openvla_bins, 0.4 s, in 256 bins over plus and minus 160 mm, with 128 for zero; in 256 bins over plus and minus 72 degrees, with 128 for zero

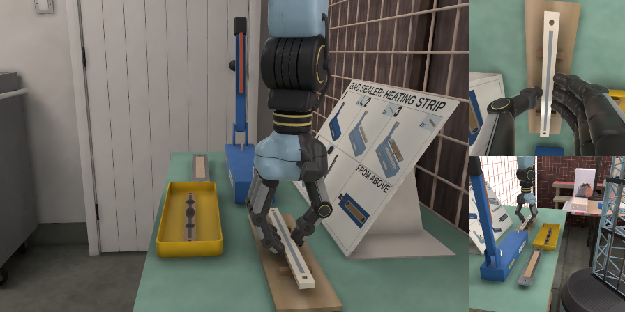R 87 130 643, -1 97 26, -100 2 -10, 15, tips 0 -19 175, 30 19 178, 0 19 178, -30 19 177. Camera 1094, 2 -96 -27

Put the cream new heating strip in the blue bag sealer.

126 75 132 128 128 128 1 128 128 128 128 128 128 128 128 128 128 128 128
